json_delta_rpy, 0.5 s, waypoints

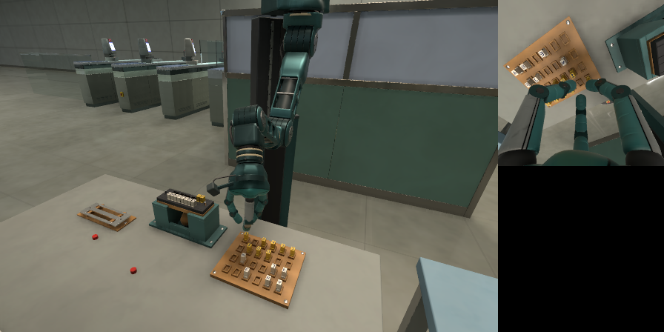R 478 -333 103, -4 -3 -100, -97 24 3, 19, tips 0 -18 153, 15 9 153, -15 9 152. Base. Camera 938 -493 486, -85 30 -43, 33 94 2

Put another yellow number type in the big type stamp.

{"arm": {"position": {"x": 35.8, "y": 26.5, "z": -26.7}, "rotation": {"roll": -0.8, "pitch": 0.3, "yaw": 0.0}, "thumb": {"thumb_x": 0.0, "thumb_y": 0.1, "thumb_z": 0.1}, "index": {"index_x": 0.0, "index_y": 0.3, "index_z": 0.0}, "middle": {"middle_x": 0.0, "middle_y": 0.3, "middle_z": 0.0}}, "base": {"forward": 0.1, "left": 0.0, "turn_left": 0.1}}
